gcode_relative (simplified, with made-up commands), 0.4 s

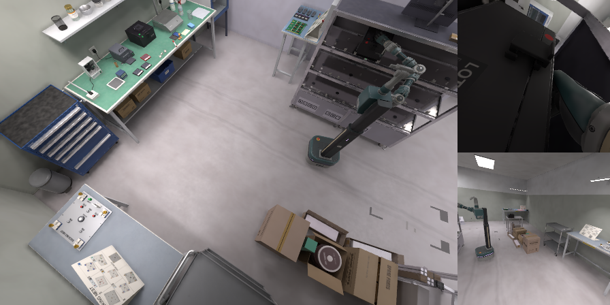R 794 -24 1321, 94 -26 -21, 28 96 8, 47, tips 15 30 121, 22 100 124, 1 83 125, -13 84 122, -28 85 109. Base. Camera -1462 1027 2585, 41 10 -91, 26 -97 1

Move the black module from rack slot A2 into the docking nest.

G91 G1 X0.6 Y-0.2 Z10.7 A-0.4 B-4.2 C0.2 S29.1
M100 (thumb) 0.9 0.0 -0.3
M100 (index) 0.4 -1.2 -0.7
M100 (little) 0.0 -1.1 0.0
